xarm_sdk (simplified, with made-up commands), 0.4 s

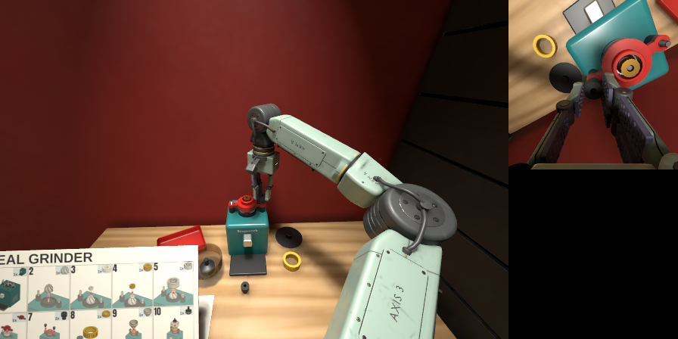R 720 165 222, 1 0 -100, 18 98 0, 23. Base. Camera 242 29 578, 83 29 -47, 33 -94 0
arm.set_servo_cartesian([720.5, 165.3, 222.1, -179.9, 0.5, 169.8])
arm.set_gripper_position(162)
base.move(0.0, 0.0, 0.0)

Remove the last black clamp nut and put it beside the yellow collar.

arm.set_servo_cartesian([719.4, 166.3, 222.6, -179.8, 0.1, 210.2])
arm.set_gripper_position(110)
